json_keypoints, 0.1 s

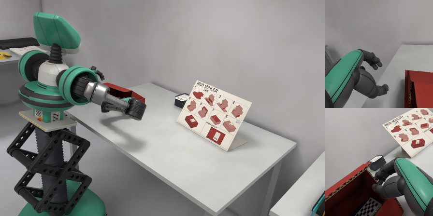R 517 -123 99, 90 33 -28, 41 -87 28, 0, tips 16 38 124, 23 54 125, 7 50 125, -10 43 56, -22 42 51. L 508 180 148, 57 -21 -79, -73 -58 -37, 48, tips 15 -15 124, 23 -78 125, 6 -78 125, -10 -40 66, -21 -39 59. Base. Camera -749 -1347 858, 72 55 -42, 63 -77 6
{"right": {"points": [409.1, -162.8, 132.9, 513.0, -114.2, 96.4, 521.2, -131.6, 101.9], "thumb": [16.3, 37.7, 124.2], "index": [23.3, 54.1, 124.9], "middle": [6.9, 49.6, 124.9], "ring": [-10.1, 43.2, 55.9], "little": [-21.8, 42.0, 51.1]}, "left": {"points": [439.3, 205.8, 242.8, 483.0, 160.7, 135.1, 532.5, 199.9, 160.2], "thumb": [15.1, -15.1, 124.2], "index": [23.5, -78.0, 125.2], "middle": [6.2, -78.1, 125.4], "ring": [-9.8, -39.9, 66.1], "little": [-21.4, -38.7, 59.1]}, "base": [0.0, 0.0, 0.000]}

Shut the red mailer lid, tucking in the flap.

{"right": {"points": [409.9, -162.8, 132.1, 513.6, -113.8, 95.2, 521.8, -131.1, 100.7], "thumb": [9.5, 57.1, 115.4], "index": [22.6, 47.3, 122.7], "middle": [5.8, 43.5, 121.8], "ring": [-10.2, 43.5, 55.7], "little": [-21.1, 41.1, 51.9]}, "left": {"points": [456.4, 199.0, 275.9, 482.6, 158.7, 160.7, 538.8, 190.9, 182.5], "thumb": [15.4, -15.6, 124.2], "middle": [6.2, -78.7, 125.0], "ring": [-9.9, -39.9, 66.2], "little": [-21.2, -38.6, 58.9]}}
